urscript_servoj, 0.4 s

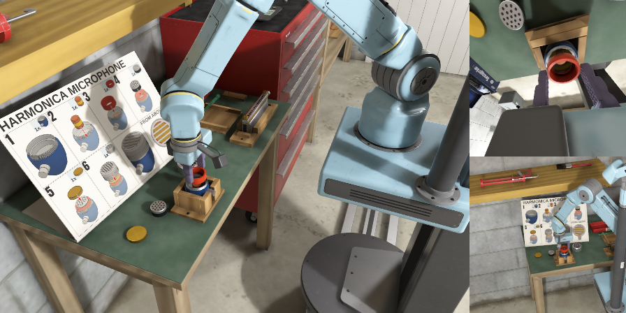R joints -44 44 -5 103 -4 38 26, 450 339 102, 0 0 -100, -1 -100 0, 46. Torso joints 512. Base. Camera 90 904 667, 32 -72 -61, -92 -40 -1
servoj([-0.7733, 0.7766, -0.0830, 1.7992, -0.0630, 0.6673, 0.4577])
rq_move(92)
set_torso([0.512])
set_base([0.000, 0.000, 0.0000])

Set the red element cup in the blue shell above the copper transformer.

servoj([-0.7734, 0.7973, -0.0807, 1.7984, -0.0543, 0.6437, 0.4643])
rq_move(108)
